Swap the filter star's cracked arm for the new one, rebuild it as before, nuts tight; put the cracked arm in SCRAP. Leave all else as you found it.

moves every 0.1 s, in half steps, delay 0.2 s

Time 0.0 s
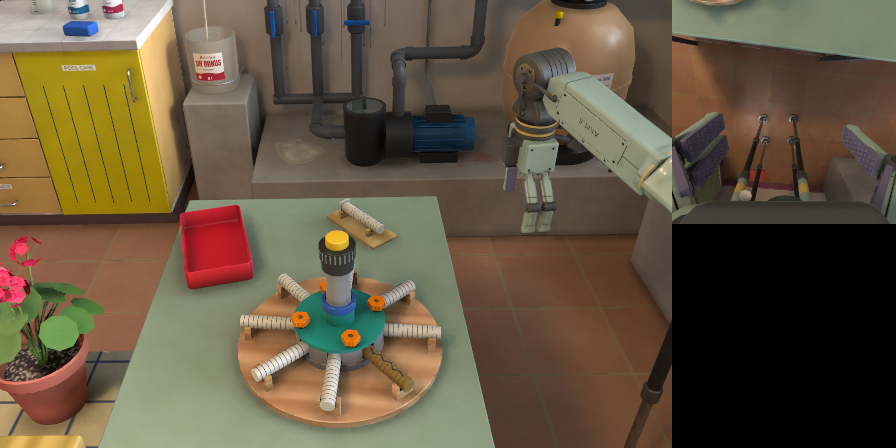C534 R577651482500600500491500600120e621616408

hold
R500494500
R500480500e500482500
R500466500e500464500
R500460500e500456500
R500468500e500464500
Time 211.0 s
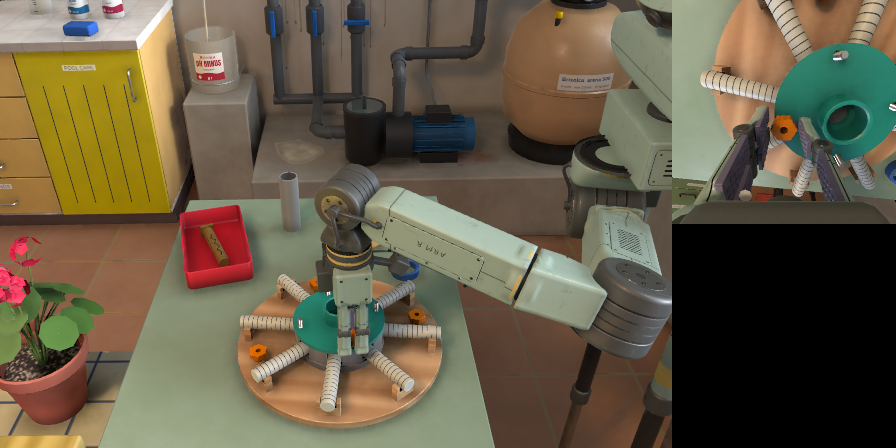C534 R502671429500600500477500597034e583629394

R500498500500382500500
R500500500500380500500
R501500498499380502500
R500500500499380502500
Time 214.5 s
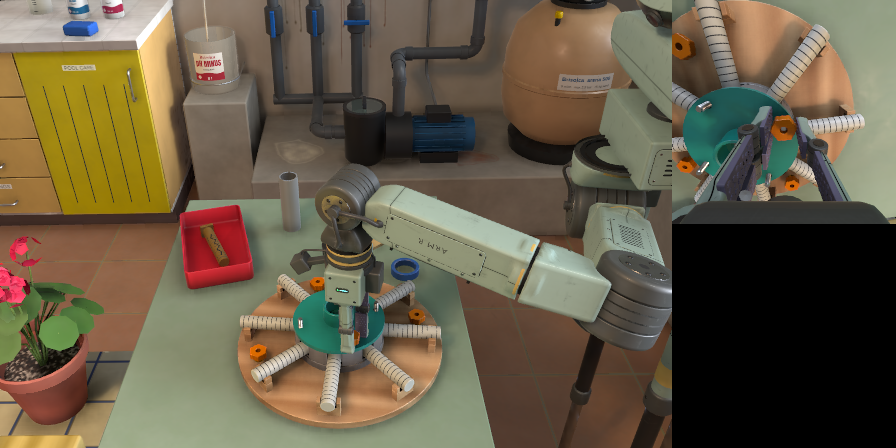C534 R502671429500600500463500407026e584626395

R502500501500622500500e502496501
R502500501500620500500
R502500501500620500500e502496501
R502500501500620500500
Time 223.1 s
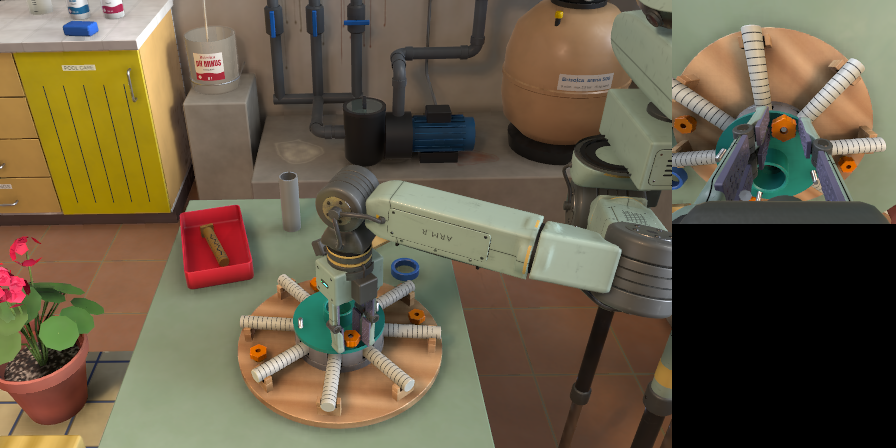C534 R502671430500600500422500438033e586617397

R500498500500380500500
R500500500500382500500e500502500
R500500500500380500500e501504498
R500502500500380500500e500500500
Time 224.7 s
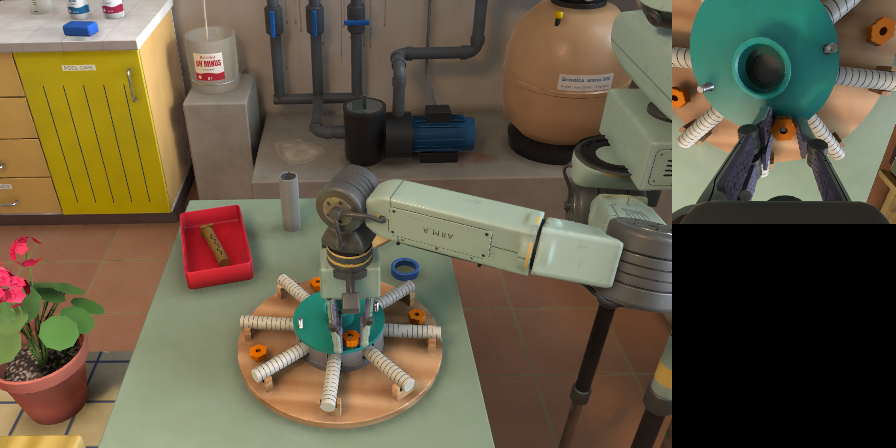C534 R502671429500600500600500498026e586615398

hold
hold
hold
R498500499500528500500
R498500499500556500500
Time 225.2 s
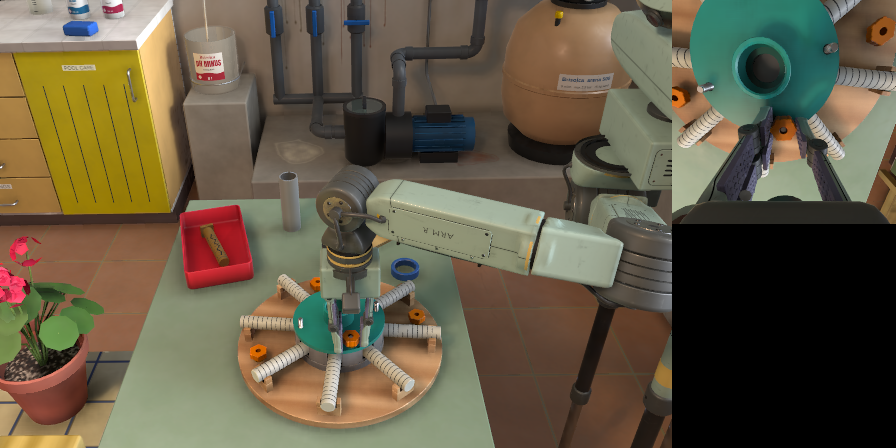C534 R502671429500600500600500498026e586615398

R500500500500566500500e494526492
R500500500500566500500
R500500500500566500500
R500500500500566500500
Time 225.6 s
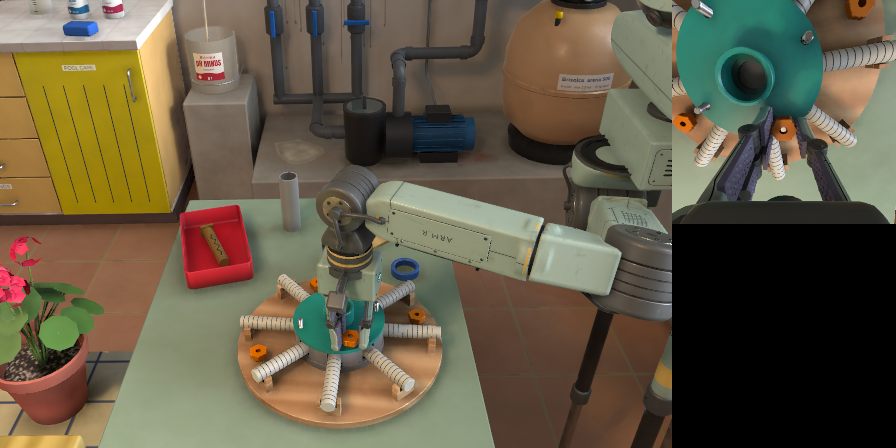C534 R502671429500600500594500466026e586618396

R500500500500566500500
R500500500500564500500
R500500500500566500500
R500500500500566500500
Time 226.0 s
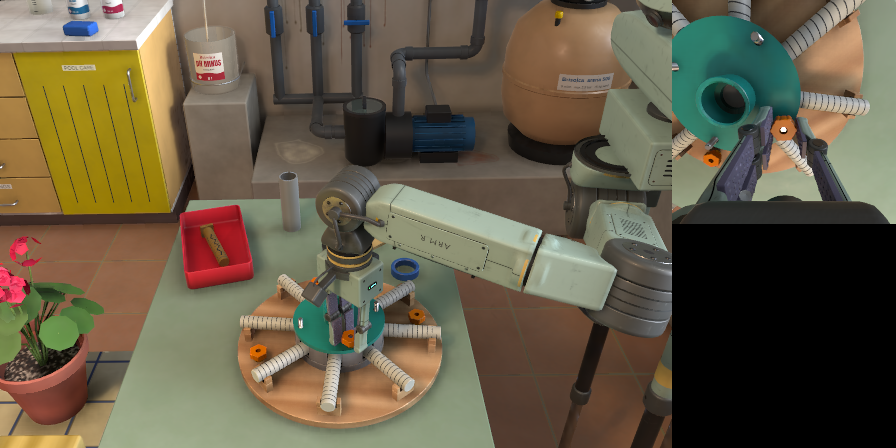C534 R502671429500600500567500426026e585622395

R500500500500564500500
R500500500500566500500
R500500500500566500500e500500500
R500500500500564500500e503486503
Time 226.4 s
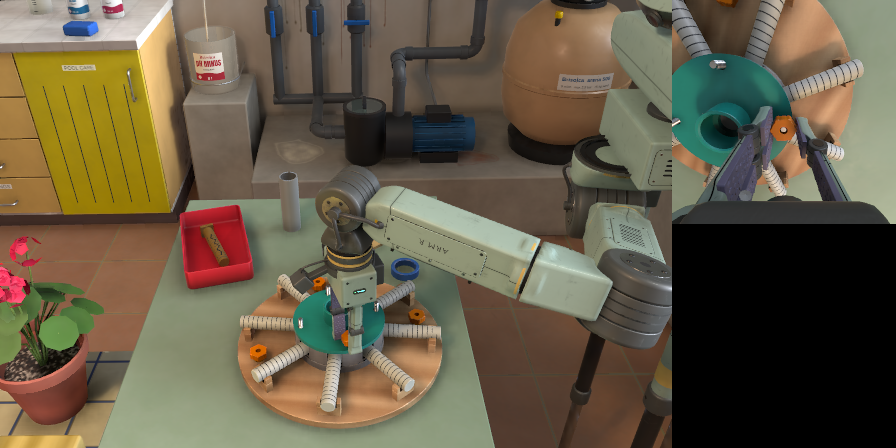C534 R502671429500600500523500403026e584626395

R500500500500564500500
R500500500500566500500
R500500500500566500500
R500500500500564500500e500498500
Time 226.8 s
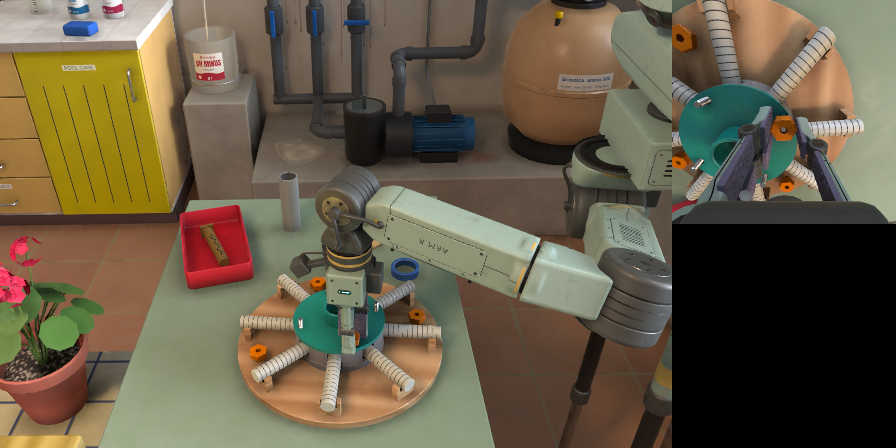C534 R502671429500600500474500403026e584626395

R500500500500564500500e505480504
R500500500500566500500
R500500500500566500500
R500500500500566500500
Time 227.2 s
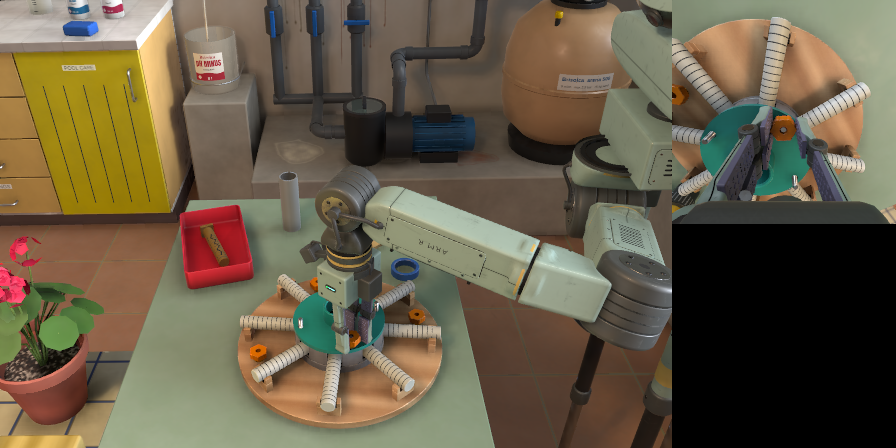C534 R502671429500600500431500427026e584625395

R502500501500564500500
R502500501500562500500e506486502
R500500500500498500500e500500500
hold
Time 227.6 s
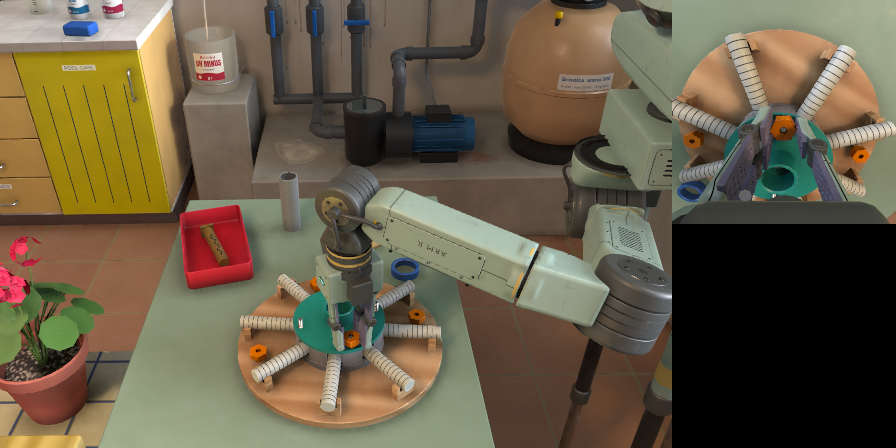C534 R502671429500600500405500468026e583628394

hold
hold
hold
R500500500500510500500
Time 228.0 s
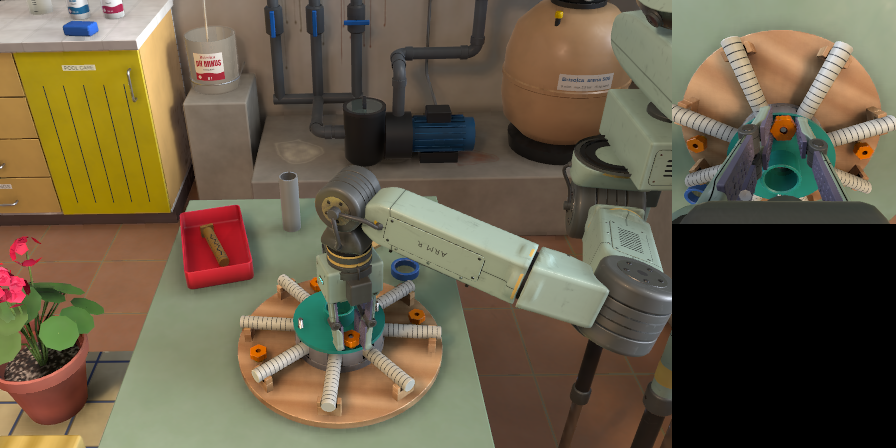C534 R502671429500600500405500468026e583628394

R500500500500520500500e504490501
R500500500500518500500
hold
hold
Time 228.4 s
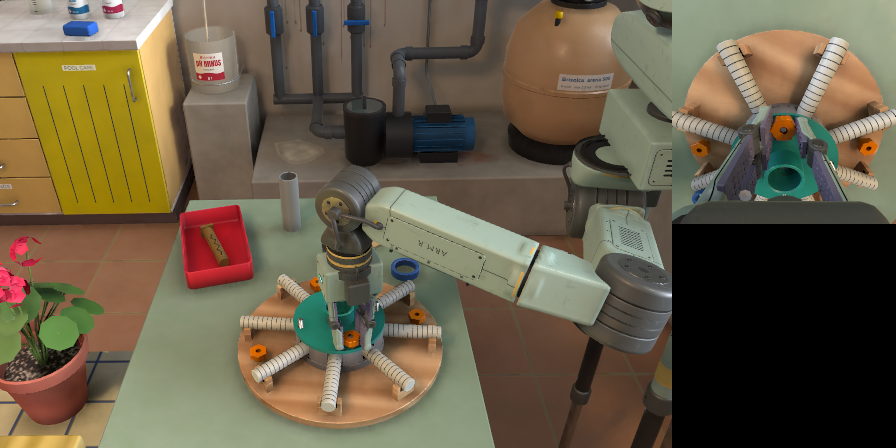C534 R502671429500600500403500475026e583627394

R500500500500504500510
R500500500500502500508
hold
hold
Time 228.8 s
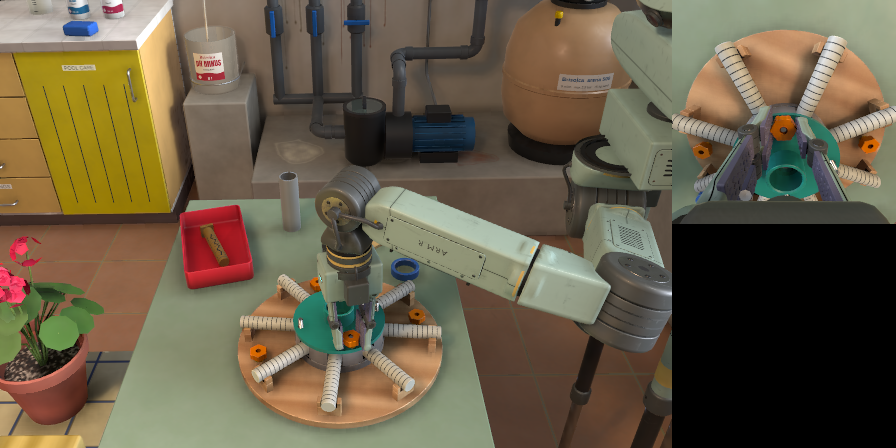C534 R502671429500600500403500477028e583627395

R500496500
R500480500
R499462502500498500506
R496452515500488500500
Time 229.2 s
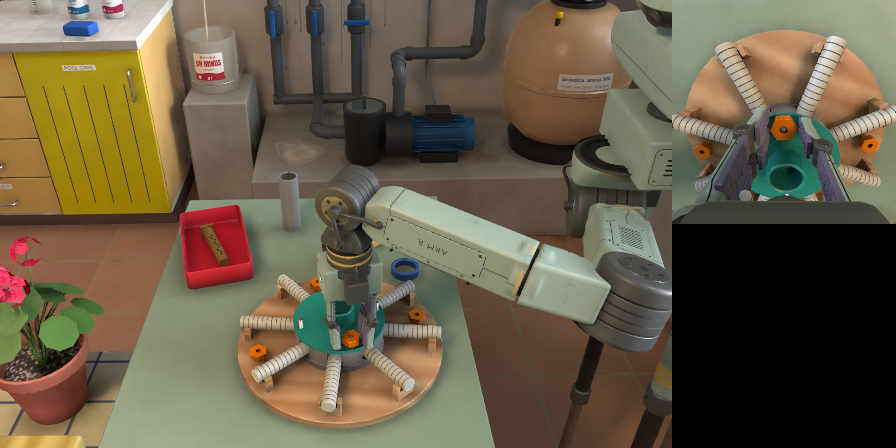C534 R502670429500600500403500477034e583627395

R490454535500472500500
R479472567500444500500
R473494592500418500500
R469506604500406500500
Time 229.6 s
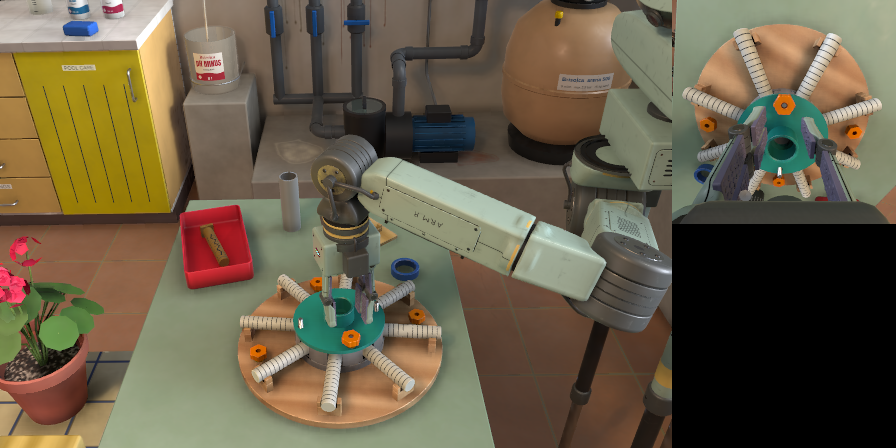C534 R500661435500600500407500462040e581621397

R470508602500406500500e441476542
R470510602500406500500e436490543
R470514600500408500500e431510541
R473522592501412502500e439510539
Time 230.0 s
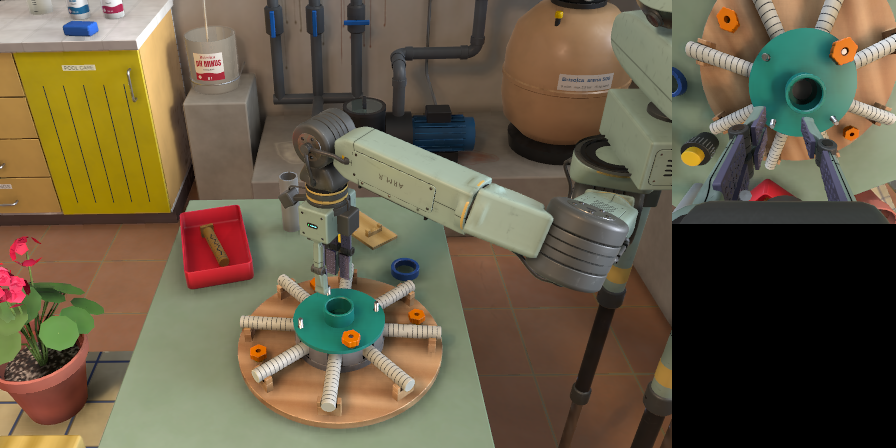C534 R494662457500600500453500412040e569613406

R476532579501416502500e452502539
R486536550500436500500e467514522
R493534525500458500500e476530506
R498522506502480501500e491526493
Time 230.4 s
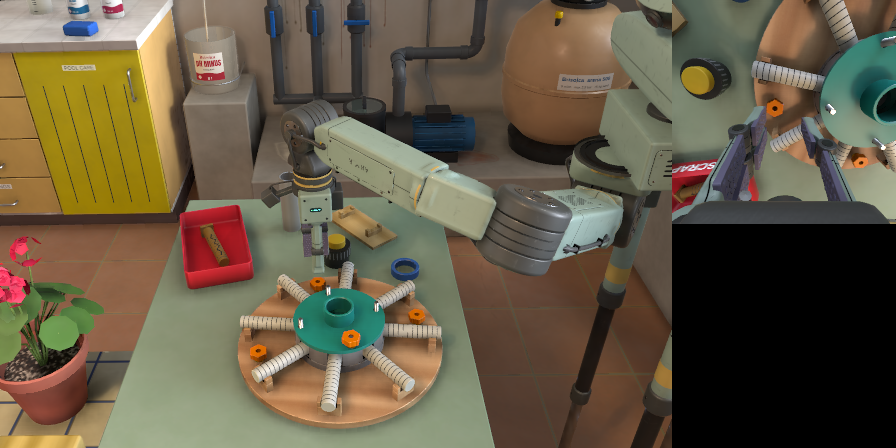C534 R488668476500600500515499401040e556614415

R500508500
hold
hold
R500514500
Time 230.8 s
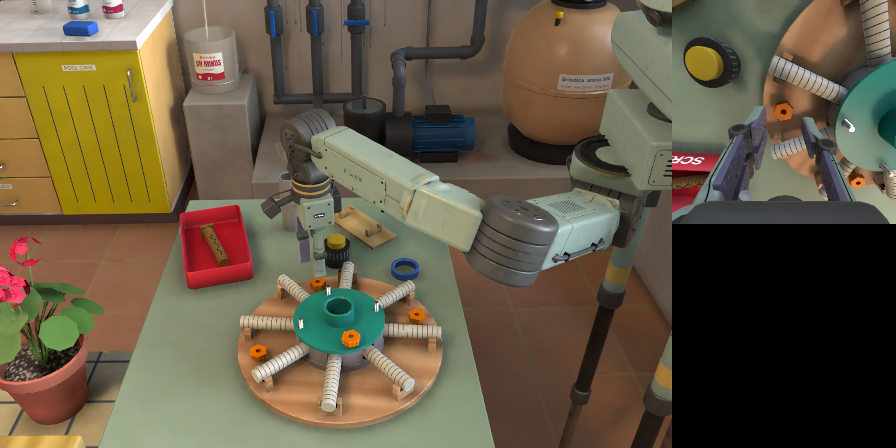C534 R488671478500600500529500404040e553619415

R501528502
R501540502
R502544501
R502538501
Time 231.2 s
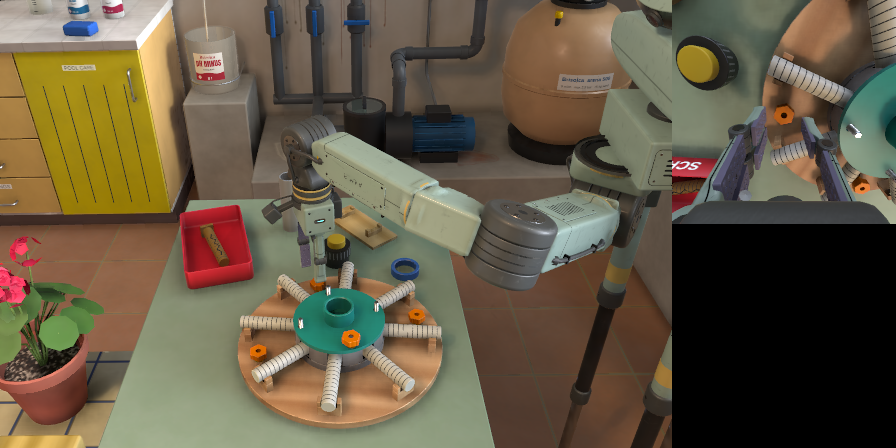C534 R488675478500600500528500404040e553620415

R500528500
R500514500
hold
R500500500
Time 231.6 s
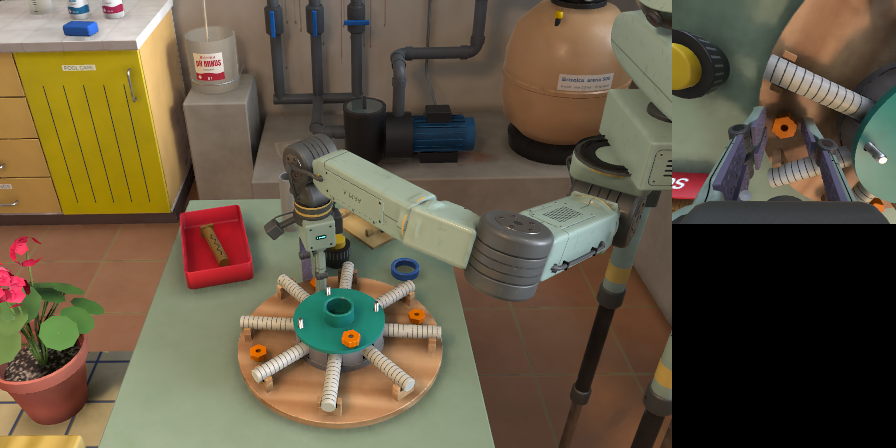C534 R488683478500600500528500404040e552623414

R500500500500500500483
hold
hold
hold
hold
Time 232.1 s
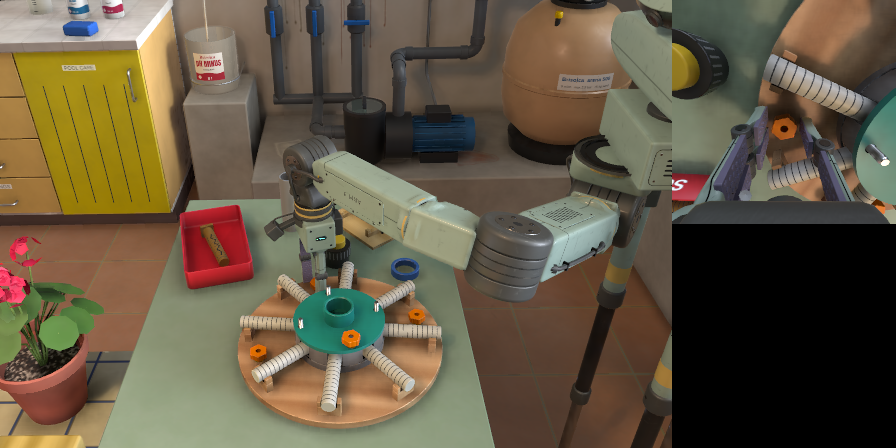C534 R488683478500600500528500404033e552624414

hold
R502500501500500500495
hold
R500500500
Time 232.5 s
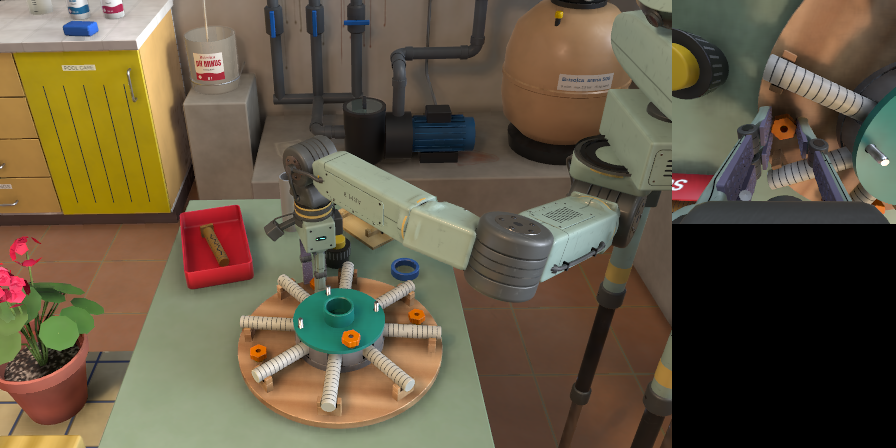C534 R488683478500600500528500404027e552624414

hold
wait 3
R500480500
R500458500
R500442500
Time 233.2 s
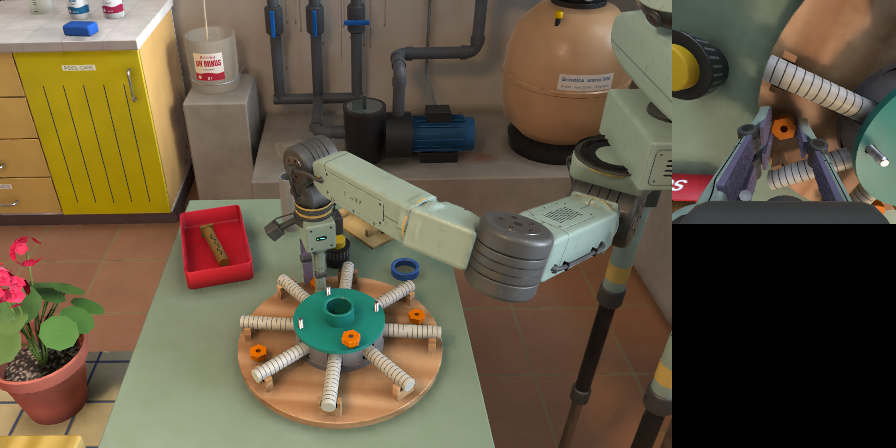C534 R488683478500600500528500404027e552624414

R501438498500494500500
R502442492500474500500
R504448485498450499500
R507464475500424500500e516484494
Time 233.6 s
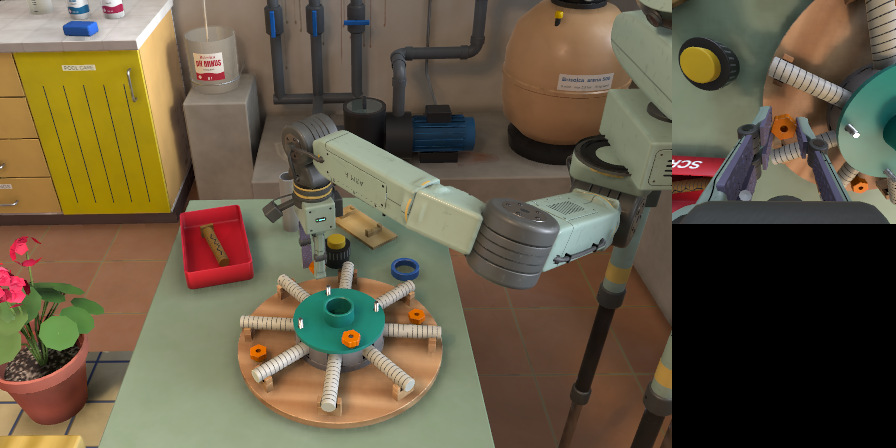C534 R488672478500600500530500405027e553618415

R509480469500400500500e521498483
R510488465500392500500e523494484
R511488466500390500500e523496484
R512490464500390500500e527492485
